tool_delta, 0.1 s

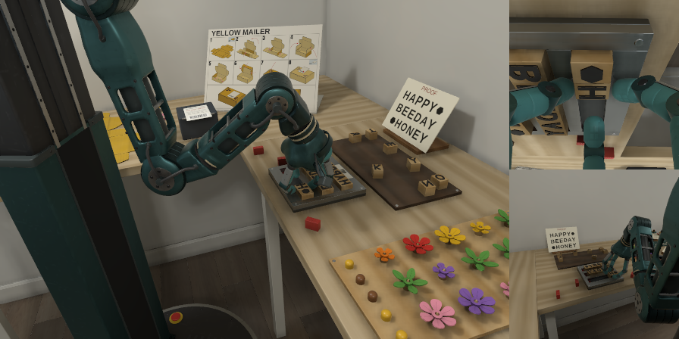R 63 428 690, -10 91 39, -96 -19 20, 33, tips 0 -27 152, 22 13 152, -18 11 150. Base. Camera 1317, -4 49 87, 100 9 0

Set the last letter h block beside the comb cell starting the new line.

R500500500500500500501t500499500i500500500m500500500 B500500500
